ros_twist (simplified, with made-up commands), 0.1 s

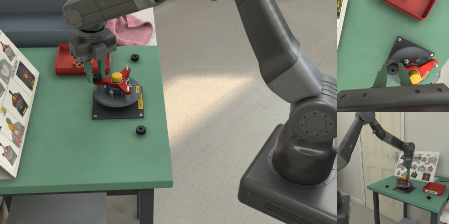R 620 96 935, 0 0 -100, -42 -91 0, 24. Base. Camera -82 912 1705, 38 -66 -64, -85 -52 3

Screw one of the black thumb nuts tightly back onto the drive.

twist: {linear: {x: 0.000, y: 0.000, z: 0.000}, angular: {x: -0.01, y: 0.00, z: -2.24}}
gripper: {position: 0.016}
cmd_vel: {linear: {x: 0.000, y: 0.000}, angular: {z: 0.00}}
